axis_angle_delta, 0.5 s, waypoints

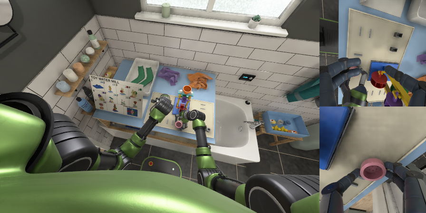R 449 -63 31, -19 18 -97, -74 -67 2, 52, tips 0 -35 146, 12 34 147, -12 34 147. L 498 71 175, 17 3 -98, 98 9 18, 48, tips 0 33 130, 12 -32 131, -12 -32 131. Base. Camera 97 14 929, 47 10 -88, 21 -98 0

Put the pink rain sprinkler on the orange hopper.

right position: 2.0 0.4 7.0; gripper: 3.3; thumb: 0.0 3.8 -1.5; index: 0.0 -3.1 -0.9; middle: 0.0 -3.0 -0.9
left position: 0.0 0.0 0.0; gripper: 4.7; thumb: 0.0 0.0 0.1; index: 0.0 0.0 0.0; middle: 0.0 0.0 0.0
base: 0.0 0.0 0.0
